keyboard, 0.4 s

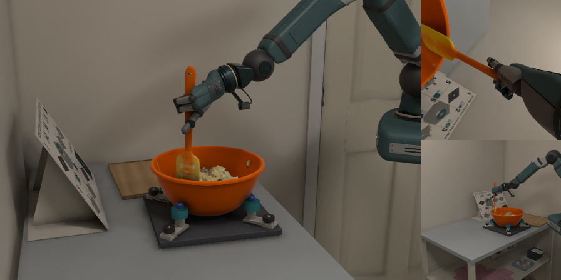R -99 293 1256, -91 32 27, -26 7 -96, 0, tips 65 96 79, 23 47 56, 5 45 53. Base. Camera 606, 0 28 96, 100 0 0

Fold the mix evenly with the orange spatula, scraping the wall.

> a12 f47 s33 i7 q4 l4
